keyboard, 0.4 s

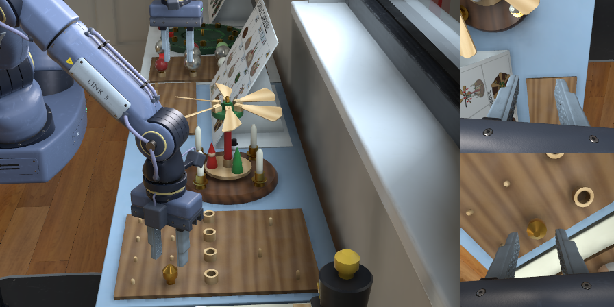R -108 676 985, 0 100 0, 89 0 -45, 40. L -120 500 1505, 0 100 0, -100 0 8, 40. Base. Camera 743, 0 44 90, 100 1 0

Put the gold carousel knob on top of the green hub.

R> r1 L> a47 r6 w73 q37
